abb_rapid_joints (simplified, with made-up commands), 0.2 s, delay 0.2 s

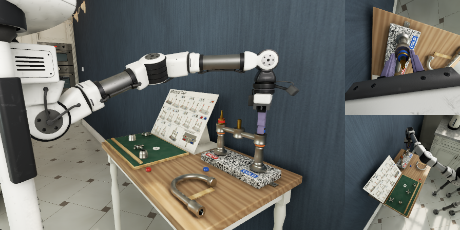R joints 15 112 105 57 64 90 -165, 714 -448 180, 0 -1 -100, -100 -10 0, 35. Torso joints 536. Base. Camera -14 -577 372, 81 55 -20, 56 -83 -1
MoveAbsJ [15.1,112.1,104.5,56.8,63.7,90.1,-164.8], v10, fine, tool0;
g_MoveTo 34.7;
Set_torso [536.3];
Set_base [0.0,0.0,0.0];

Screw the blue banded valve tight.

g_MoveTo 0.0;
